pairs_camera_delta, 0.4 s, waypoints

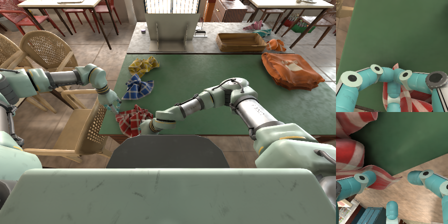R -143 121 596, -57 39 72, 21 92 -34, 50, tips 0 -33 146, 28 16 147, -28 17 147. L -310 -3 671, 7 68 73, 54 -64 55, 0, tips 0 8 142, 7 -1 141, -8 -1 141. Base. Head 0 58. Camera 1389, 0 -53 -85

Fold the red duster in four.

R: position x=-29 y=-3 z=+0 rotation rx=+0.0 ry=+0.1 rz=+0.1 grip=-4 thumb thumb_x=+0 thumb_y=+3 thumb_z=+0 index index_x=-4 index_y=-2 index_z=-1 middle middle_x=+4 middle_y=-2 middle_z=-1 | L: position x=+0 y=+0 z=+1 grip=+22 thumb thumb_x=+0 thumb_y=-19 thumb_z=-14 index index_x=-26 index_y=+12 index_z=-22 middle middle_x=+28 middle_y=+13 middle_z=-22 | base forward=+0 left=+0 turn_left=+0.0 | head pan=-0.2 tilt=-0.1
